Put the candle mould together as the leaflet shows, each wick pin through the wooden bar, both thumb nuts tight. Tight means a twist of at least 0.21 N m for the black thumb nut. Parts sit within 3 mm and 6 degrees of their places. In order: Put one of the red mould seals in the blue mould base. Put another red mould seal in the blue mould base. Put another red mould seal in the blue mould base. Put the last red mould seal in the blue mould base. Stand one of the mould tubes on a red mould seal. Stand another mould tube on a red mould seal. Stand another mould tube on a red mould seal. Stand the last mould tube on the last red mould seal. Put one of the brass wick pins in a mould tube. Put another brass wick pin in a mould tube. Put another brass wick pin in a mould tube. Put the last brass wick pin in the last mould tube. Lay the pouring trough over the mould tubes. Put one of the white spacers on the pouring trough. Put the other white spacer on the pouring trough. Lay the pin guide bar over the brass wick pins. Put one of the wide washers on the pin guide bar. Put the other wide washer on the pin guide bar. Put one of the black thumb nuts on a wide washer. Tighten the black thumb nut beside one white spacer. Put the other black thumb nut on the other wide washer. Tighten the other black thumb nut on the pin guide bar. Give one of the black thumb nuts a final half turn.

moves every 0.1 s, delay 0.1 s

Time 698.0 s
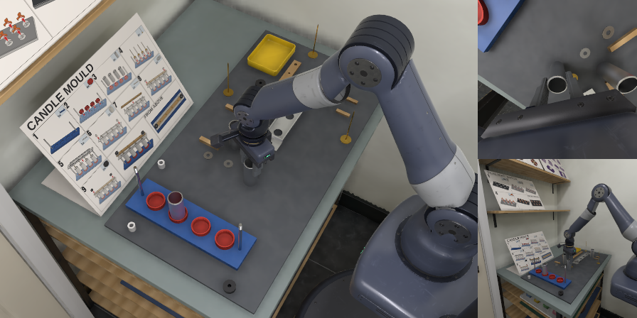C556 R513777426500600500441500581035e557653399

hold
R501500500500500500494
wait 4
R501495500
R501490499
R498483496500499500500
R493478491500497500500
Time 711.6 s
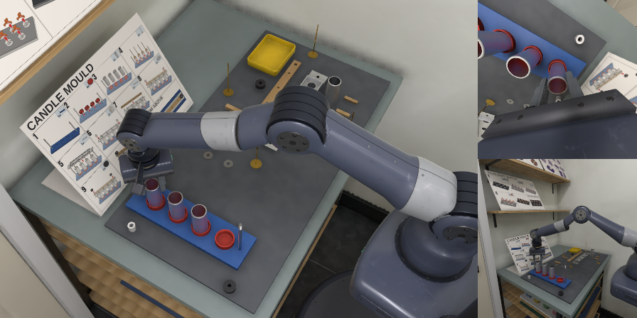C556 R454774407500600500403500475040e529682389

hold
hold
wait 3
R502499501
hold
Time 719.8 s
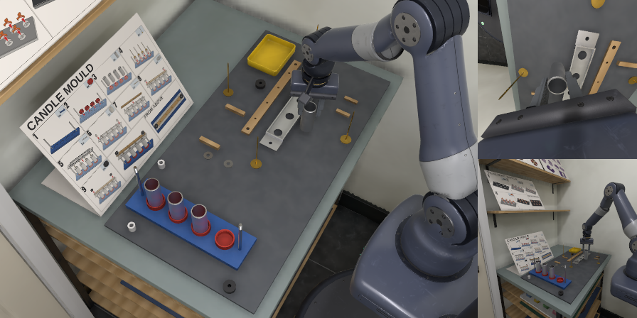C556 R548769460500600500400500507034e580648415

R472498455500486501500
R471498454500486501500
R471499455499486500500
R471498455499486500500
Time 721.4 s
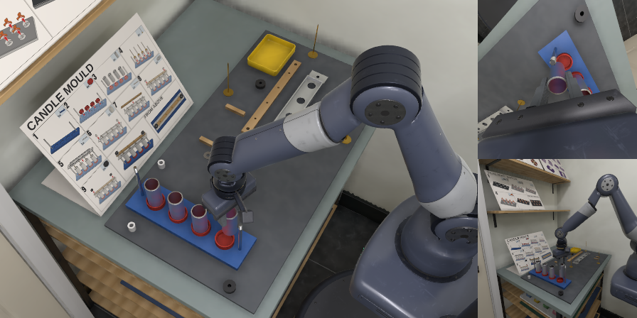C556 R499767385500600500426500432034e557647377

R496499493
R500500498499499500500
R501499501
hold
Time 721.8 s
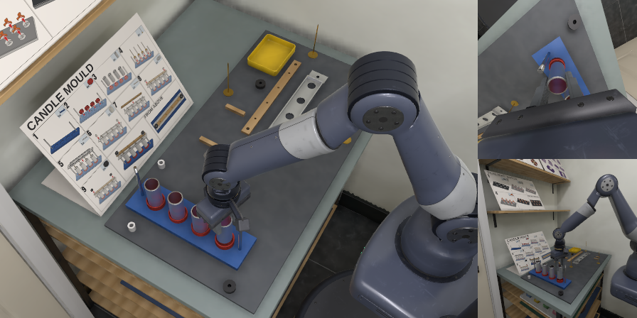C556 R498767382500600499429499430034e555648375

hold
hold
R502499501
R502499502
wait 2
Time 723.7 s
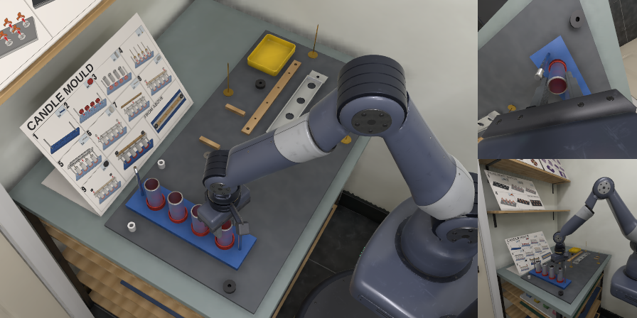C556 R498773382500600499429499430034e552651376

hold
hold
R501501500500500500511
hold
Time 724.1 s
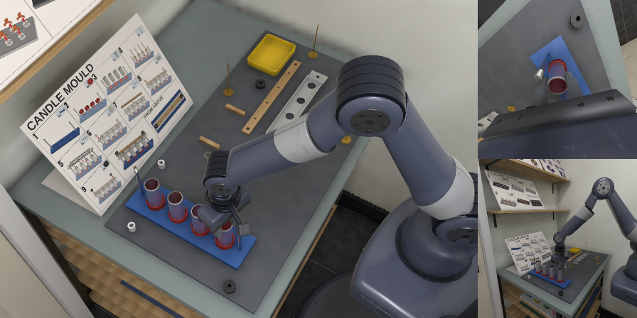C556 R498774382500600499429499430034e552651376

hold
hold
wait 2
R502495501
R502489501
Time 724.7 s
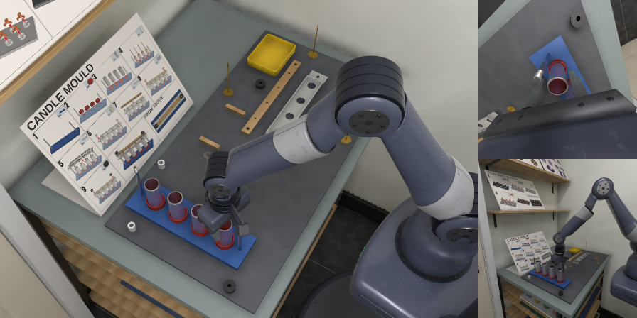C556 R498774382500600499429499430045e551651376

R502480503500501500500
R503475508500502500479
R508478523500505500500
R514486537500507500500
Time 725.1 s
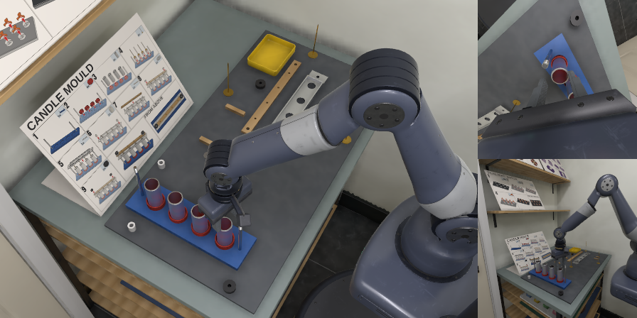C556 R499766385499600499427499431039e556648376

R517491546500509500500
R518493549500511500500
R518494550501511500500
R518493551501510500500
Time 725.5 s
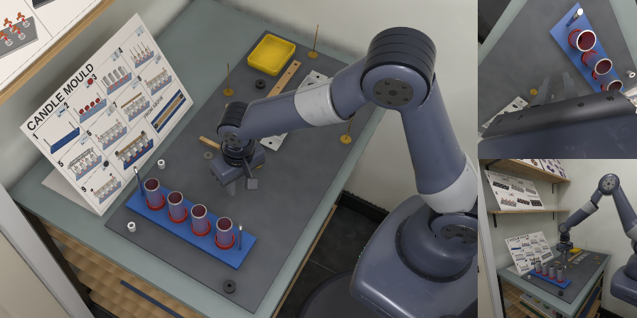C556 R505762405499600499418499443024e562645384

R517493550500510500500
R517494549500511499500
R517494547501510499500
R516494542501509500500
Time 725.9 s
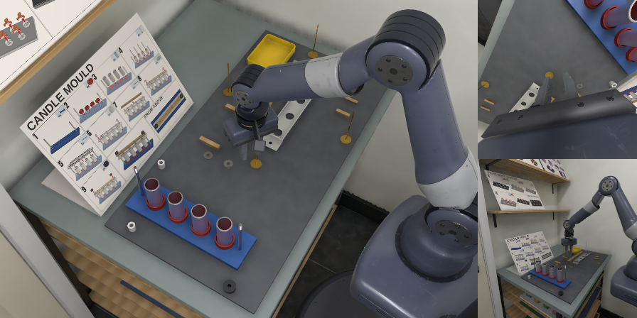C556 R512759426500600499410499456024e566645393

R512496531501506500500
R507498519500504500500
R503499508
R502499502
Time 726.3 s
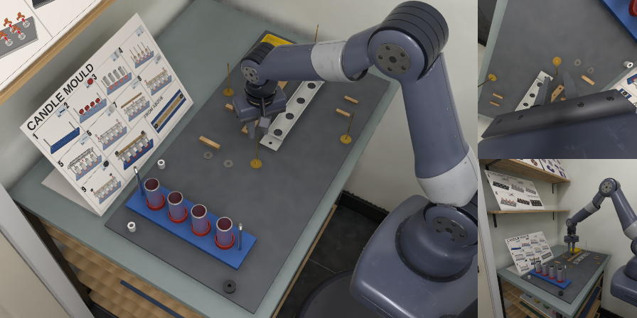C556 R516758438499600499407499464024e568646399

hold
R501499500
R501500500
R501506500
R501513500
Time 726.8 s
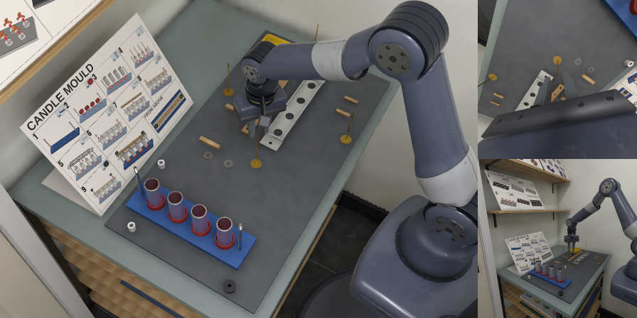C556 R516758438499600499407499464024e568646400

R501516500
R501515500
R501513500
R501510500
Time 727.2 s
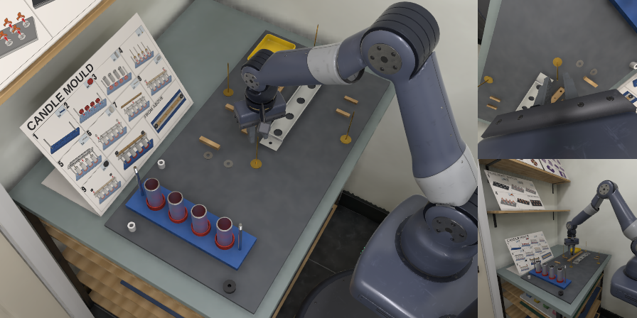C556 R516764438500600499407499464024e565648402

R501506500
hold
R501499500
R501499500500500500476
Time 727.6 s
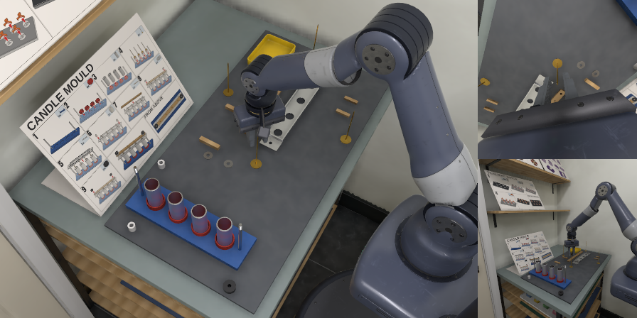C556 R516767438500600499407499464024e564650403

hold
hold
hold
hold
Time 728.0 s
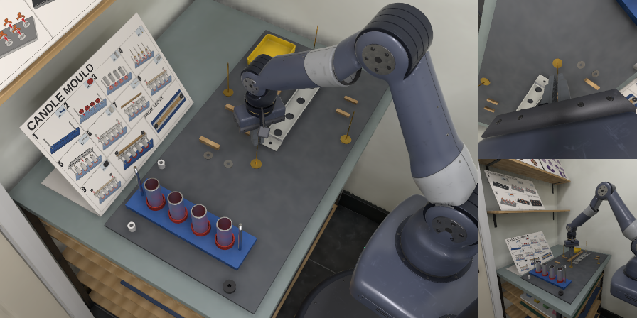C556 R516767438500600499407499464003e564650403

hold
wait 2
R501494499
R501488499
R498479496501499500500
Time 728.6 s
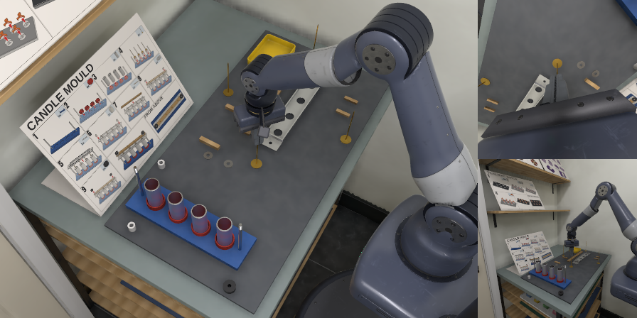C556 R516767438500600499407499464001e564649402

R494472491500497500500
R487468480500494500500
R480468470500490500500
R476469463500488500500
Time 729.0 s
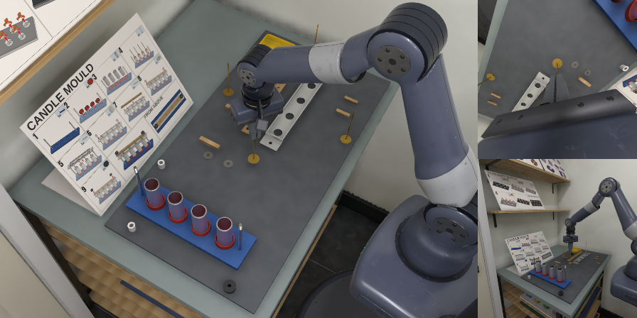C556 R513756434500600500408500460001e568645397

R474471462500488500500
R473474460500487500500
R472479459499487500500
R471485457499486500500
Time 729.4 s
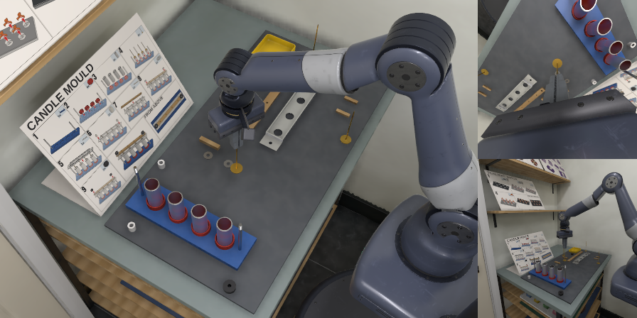C556 R502744418500600500418500443001e568642388

R470491457500486500500
R472495458500487500500
R474498462499487501500
R482499472499490501500
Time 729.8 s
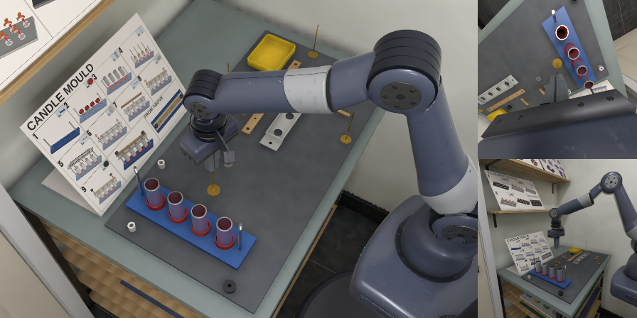C556 R489739399500600500431500428001e562644381

R489500482500494500500
R495499492
hold
R501499501499500501500
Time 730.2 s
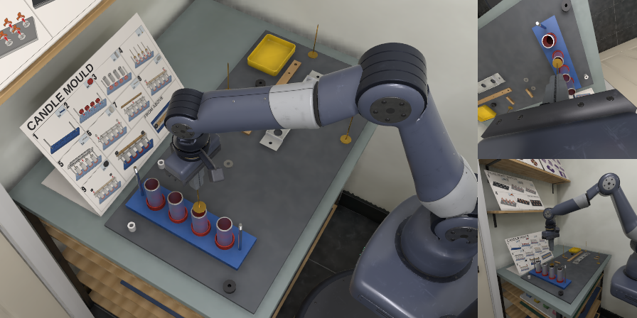C556 R483739390500600500439500421001e558646377

hold
hold
hold
R502501500
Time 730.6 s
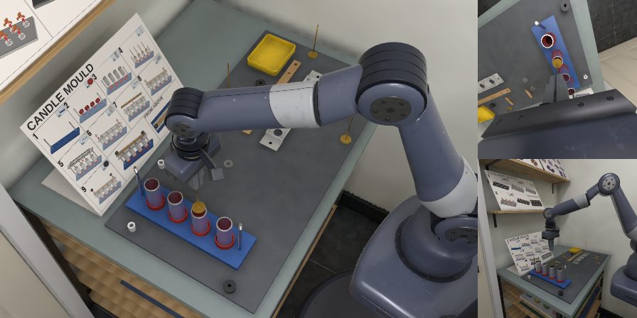C556 R483739390500600499439499421002e558646378

R501504500
R501505500
R501505500
R501505500
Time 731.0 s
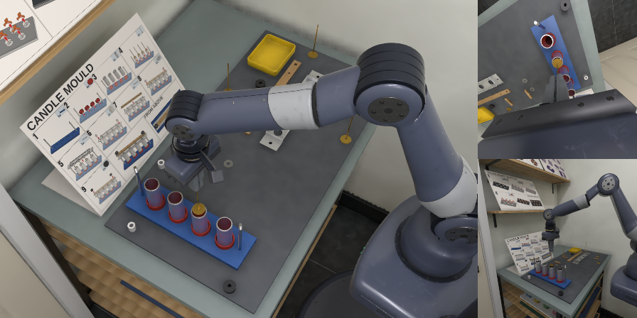C556 R483741390500600499439499421002e558647378

R501505500
R501505500
R502505500
R502504500
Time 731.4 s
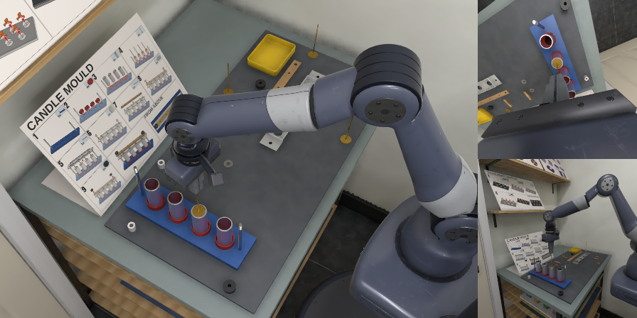C556 R483744390500600499439499421002e557647378

R501502501
hold
hold
hold
R502506500
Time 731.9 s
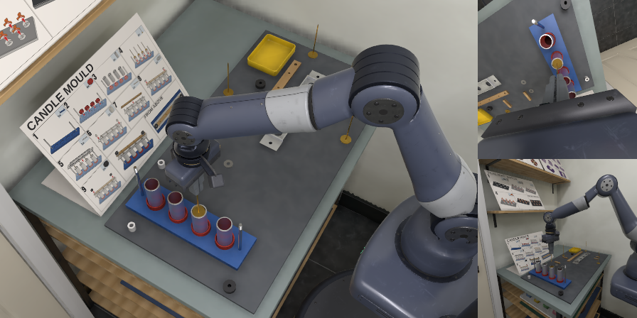C556 R483745390500600499439499421002e556648378

R502513500
R501519500
R501521500
R502522500
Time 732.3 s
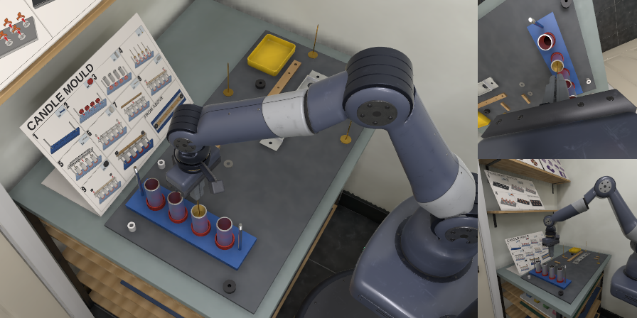C556 R483751390500600499439499421002e554649378

R502521501
R502520501
R501519500
R501513500
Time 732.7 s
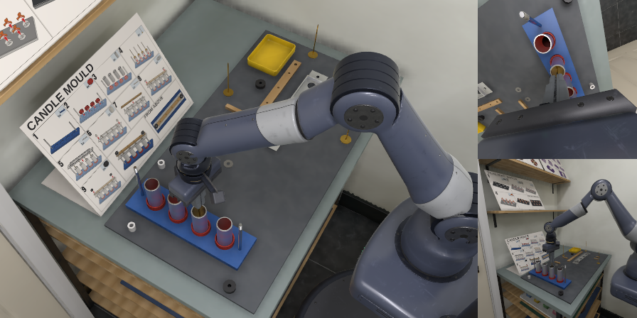C556 R483760390500600499438499421002e551652379

R502507500
R502503501
R501500501
hold
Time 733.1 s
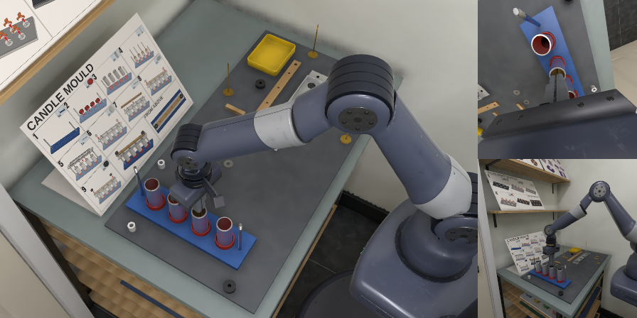C556 R483764390500600499438499421002e549654379

hold
R501499500500500500510
hold
hold
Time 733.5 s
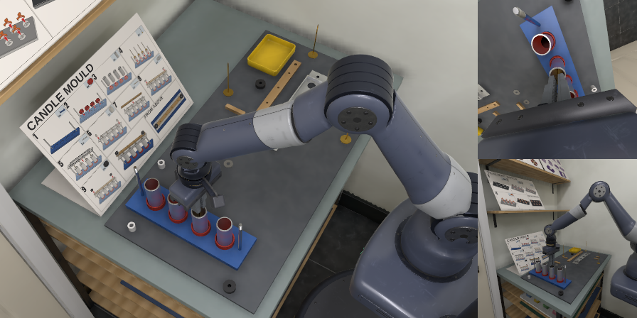C556 R483764390500600499438499421011e549654379

hold
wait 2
R501495500
R502489501
R505481503500501500500
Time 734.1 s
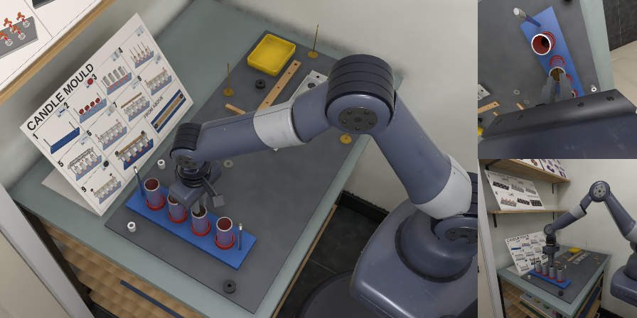C556 R483762390500600499438499421012e549654379

R510477506500503500512
R521483515500507500500
R534492524500510500500
R541498529500512500500
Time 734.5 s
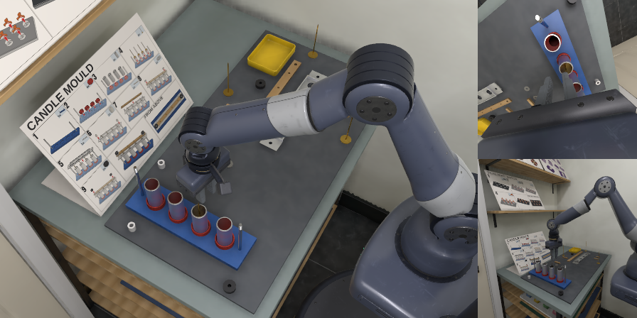C556 R489755395500600499433499426024e555649380

R543500530500513500500
R544501531500514500500
R543501530500514500500
R543500531501514500500
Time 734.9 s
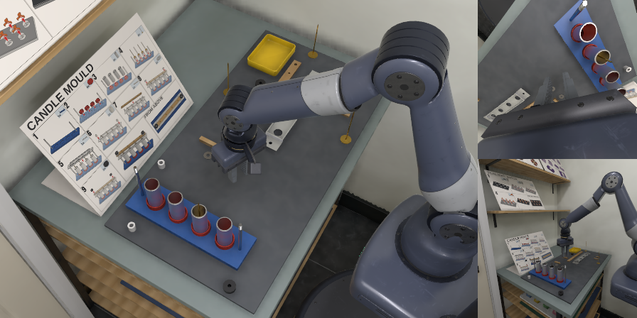C556 R507755408499600499419499441024e566643385

R544500531501514499500
R544501531500514499500
R543501531500514500500
R543501531500514500500
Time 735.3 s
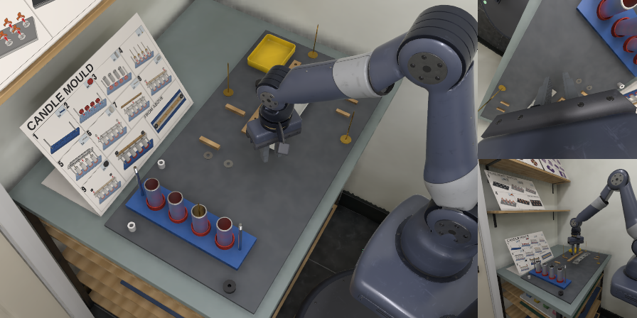C556 R526756421499600499409499459024e575639389

R543501530500513499500
R543501530501513499500
R543501531501514500500
R544501531500514500500
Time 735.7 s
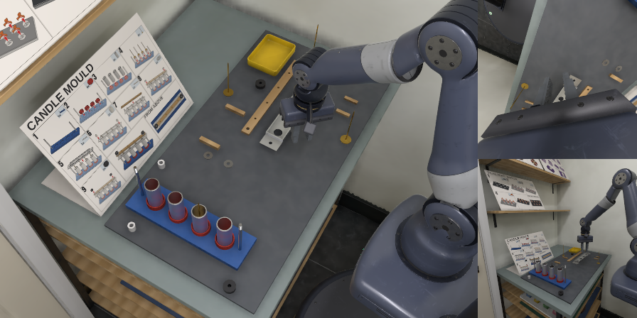C556 R544757434499600500402499479024e584637393

R543500531500514499500
R543501531501513499500
R542501531501513499500
R540501529500513499500
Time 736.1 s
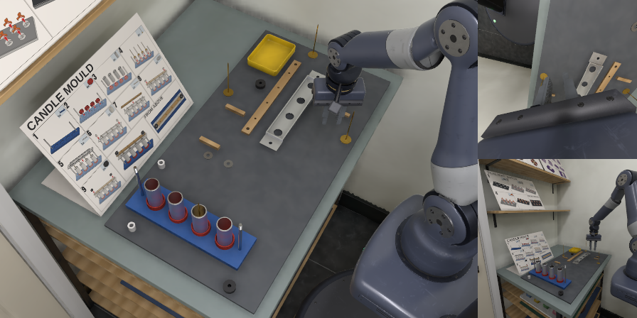C556 R562757448499600500400499499024e591637398

R536501526500512500500
R526501519501508500500
R516500512501505499500
R507499505
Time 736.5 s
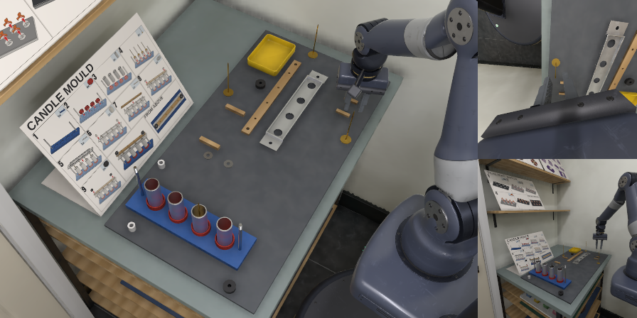C556 R576758457499600500401499515024e596638403

hold
R500500500
hold
hold
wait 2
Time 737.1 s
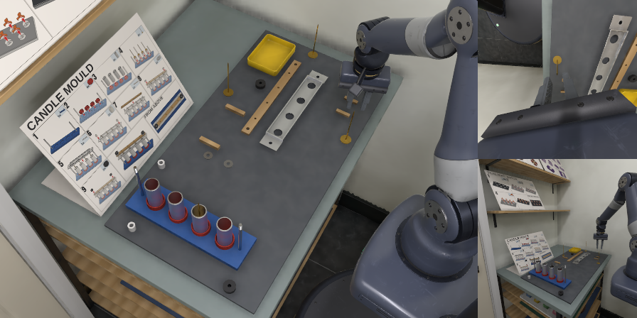C556 R576758458500600500401500516024e596638404

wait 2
R500507499
R501514500
R501517500
R501516500
R500514499
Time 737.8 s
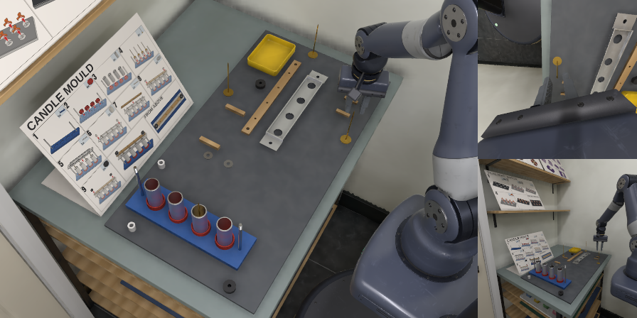C556 R577763458500600500401500516024e595640407

R500511499
R500506499
hold
hold
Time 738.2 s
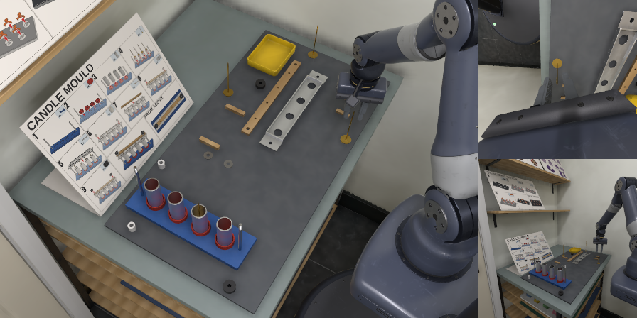C556 R576767458500600500401500516024e594642411

R501499500500500500476
hold
hold
hold
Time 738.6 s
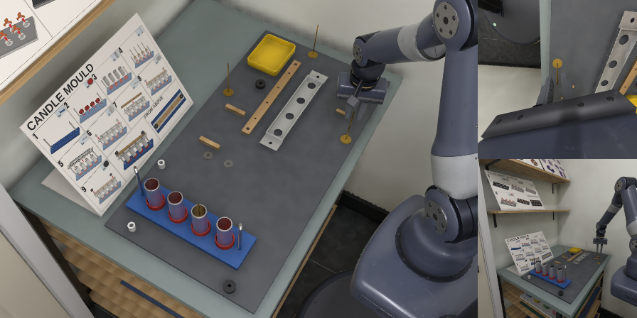C556 R577767458500600500401500516013e594642411

hold
hold
hold
hold
R500496500
